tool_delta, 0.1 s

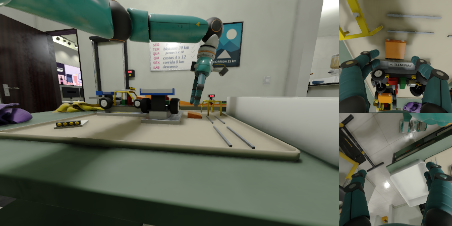R 304 -243 -58, 0 100 0, -83 0 57, 126, tips 0 -75 146, 12 74 147, -12 74 147. L 97 20 417, -18 98 3, -16 0 -99, 70, tips 0 44 146, 12 -43 147, -12 -43 147. Base. Head 34 9. Camera 935, 0 15 99, 100 0 0

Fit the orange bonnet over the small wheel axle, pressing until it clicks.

R500500500 L502499512501500501501t500501500i500500500m500500500 B500500500 E499500
